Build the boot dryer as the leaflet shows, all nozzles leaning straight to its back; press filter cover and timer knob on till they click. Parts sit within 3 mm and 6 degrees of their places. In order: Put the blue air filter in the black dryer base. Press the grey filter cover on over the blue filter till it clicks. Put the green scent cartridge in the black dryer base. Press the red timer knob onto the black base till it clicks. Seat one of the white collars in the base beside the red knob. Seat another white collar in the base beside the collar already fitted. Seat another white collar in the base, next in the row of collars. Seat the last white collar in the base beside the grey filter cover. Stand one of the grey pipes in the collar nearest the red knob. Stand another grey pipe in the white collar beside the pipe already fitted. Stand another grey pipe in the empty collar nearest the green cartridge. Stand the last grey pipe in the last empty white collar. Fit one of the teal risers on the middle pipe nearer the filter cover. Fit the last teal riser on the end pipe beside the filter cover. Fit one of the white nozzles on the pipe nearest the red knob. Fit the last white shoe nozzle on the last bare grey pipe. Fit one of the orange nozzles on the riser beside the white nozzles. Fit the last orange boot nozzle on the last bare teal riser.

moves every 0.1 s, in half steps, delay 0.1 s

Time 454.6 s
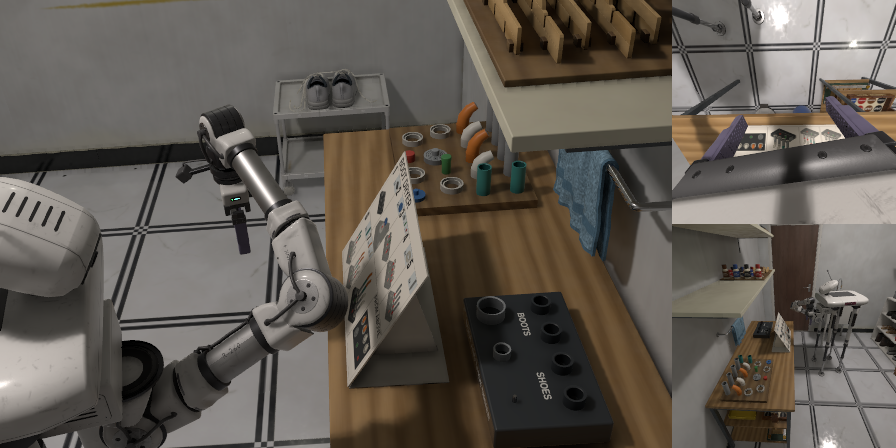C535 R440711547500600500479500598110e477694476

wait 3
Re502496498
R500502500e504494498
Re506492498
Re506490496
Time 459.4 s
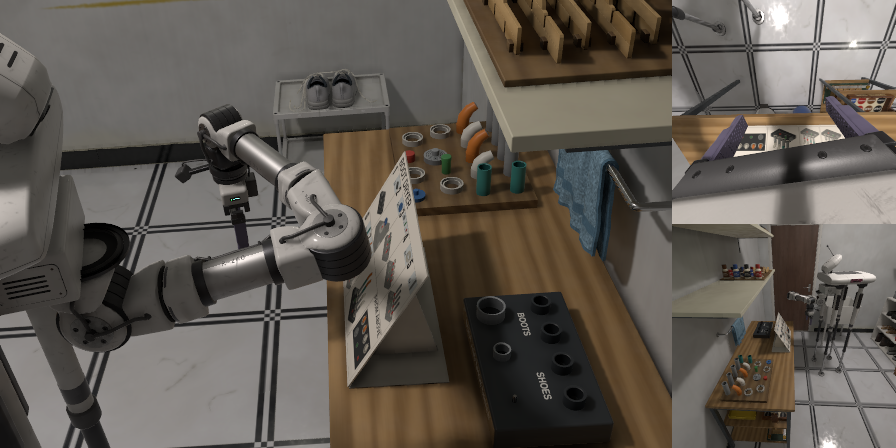C535 R440711547500600500479500598110e488663471

hold
hold
hold
hold
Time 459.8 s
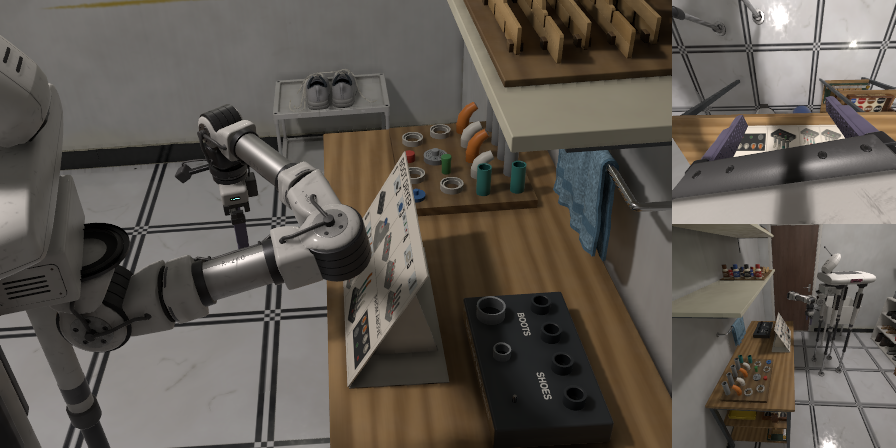C535 R440711547500600500479500598110e488663471

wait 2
R498500500
R495500497499502504500
R487502495498504508500e501498496
R479502493497506512500e498492498
R470502489495508515500e499490496
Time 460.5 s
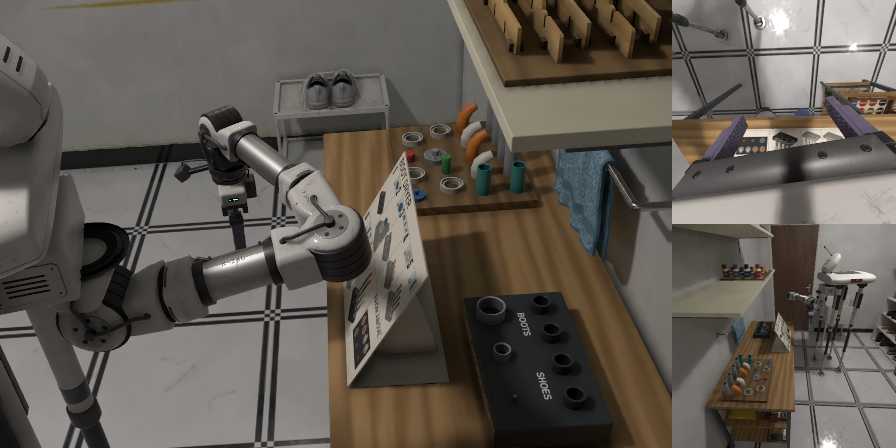C535 R438711546496600500480500598110e489663471

R462502487494512519500e499494496
R456500486491516523500e499492496
R449498482490518526500e500494492
R443492481487520532500e500494490
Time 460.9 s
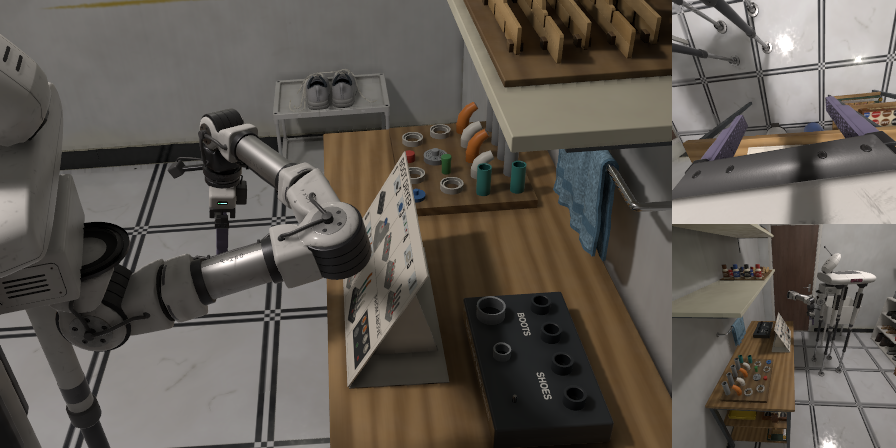C535 R429711544482598495490503599110e488661470

R437486481484524535500e497488493
R432480483481530537500e498488489
R428474484479534540500e499490485
R427466487474538541500e499488487
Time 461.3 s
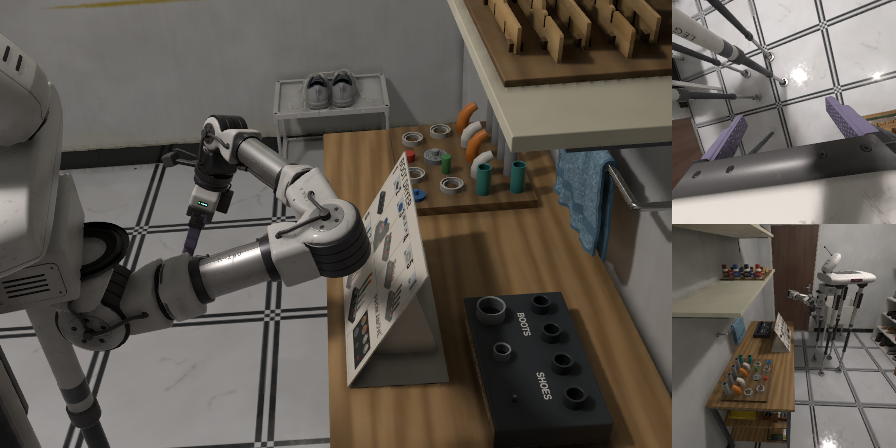C535 R414708539453588490509516598110e488658468

R426458493469542544500e496484491
R428450500465546545500e497486487
R434440510460550548500e497486485
R442434520456554549500e498486483
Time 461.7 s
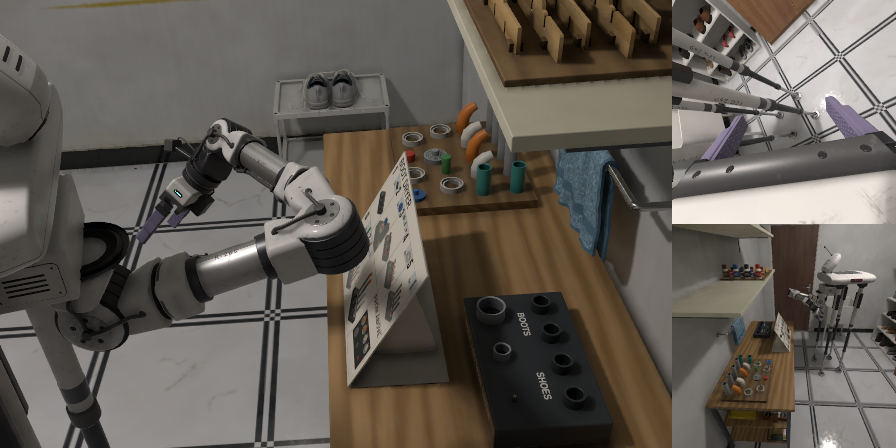C535 R399697539425565491530546584110e487655465

R452430532450558548500e495482485
R464428543446560549500e496484483
R477430556441562550500e496486483
R495436569437564551500e496484483
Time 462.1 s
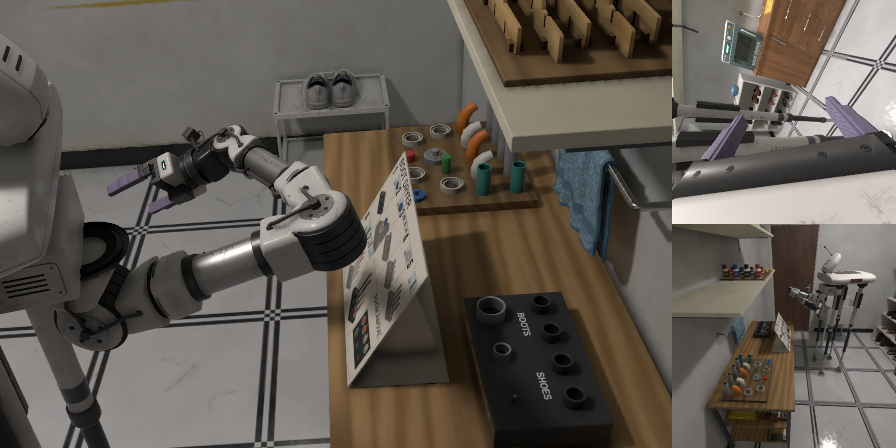C535 R391685546408538506536579550110e486652463

R513444579433566552500e494484482
R531456587428568553500e494484482
R548470595426570555500e496488483
R562484606424574556500e495488493
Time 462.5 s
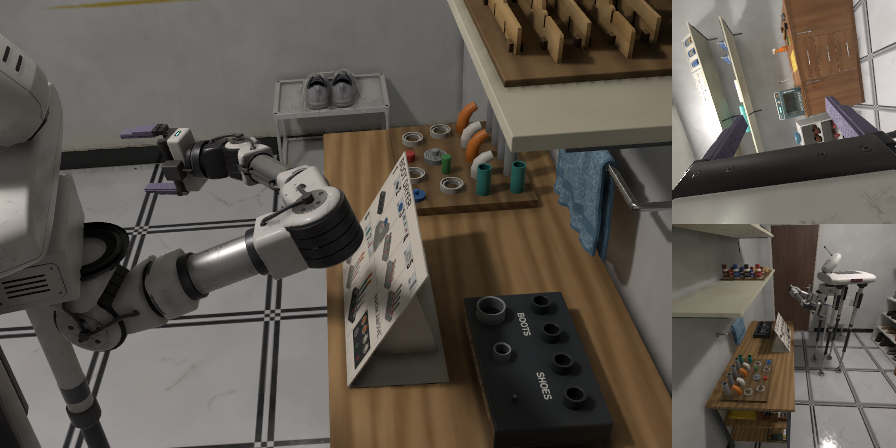C535 R395674563409514538511599491110e485648460

R575500611419578558500e498496498
R586522602414580561500e500500502
R590546582412578562500e502502502
R590570555410576562500
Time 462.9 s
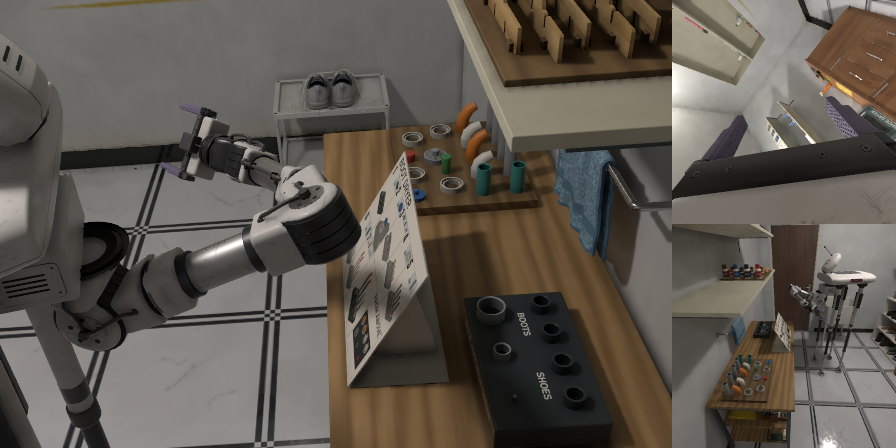C535 R414677586440517578446564445110e484645460

R584588529411574560500
R575598503411572558500
R562596481413572556500e501500506
R551582466421570552500e501504506
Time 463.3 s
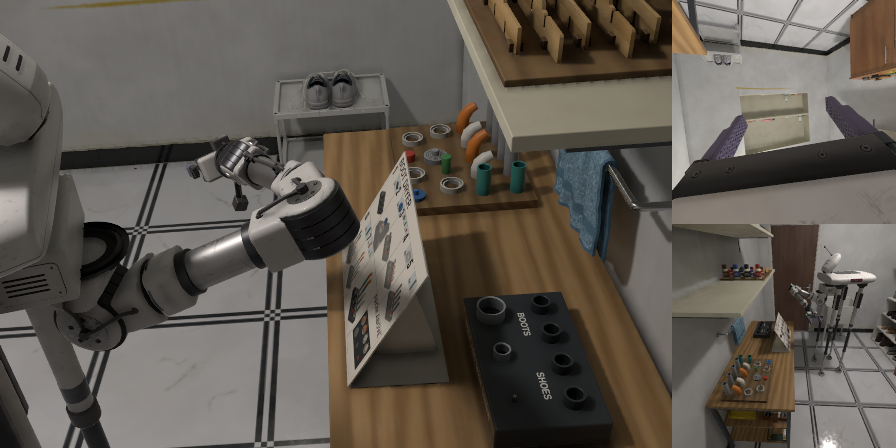C535 R429697588470551581406499465110e484645461

R540564460430568546500e500500508
R533548456438568537500e495488513
R525538452443566532500e495486515
R522532448446564529500e495486513
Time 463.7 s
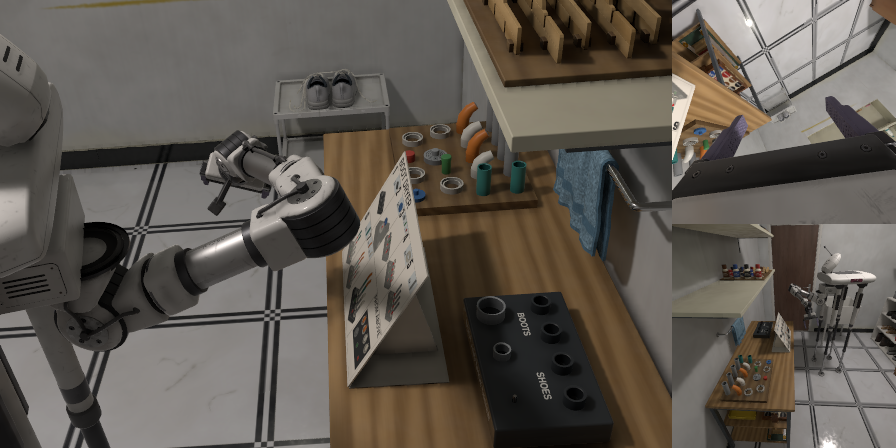C535 R436707580484575565406468515110e484645462

R517526442450562523500e495488513
R512520439455558518500e495490511
R507514440458554515500e495492511
R507508442460550512500e497494512
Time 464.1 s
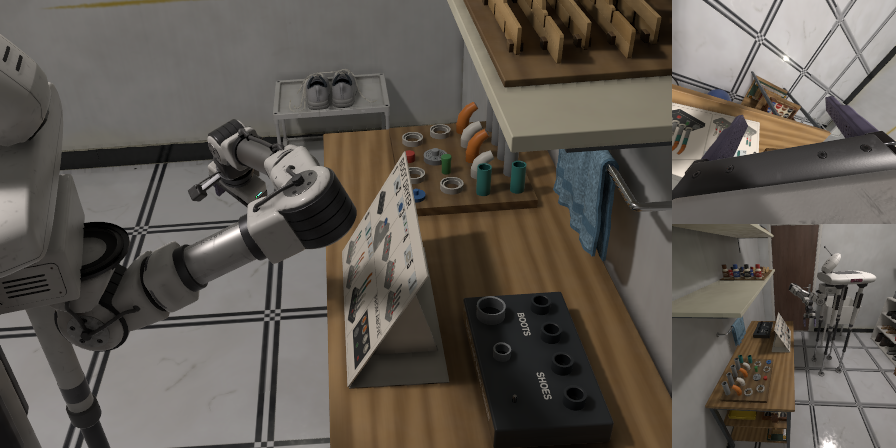C535 R439712568494591540430467564110e483642464

R504506446465546509500e498494510
R501502449468542505500e498494510
R500498453471536502500e496492509
R502494457475530501500e496496507
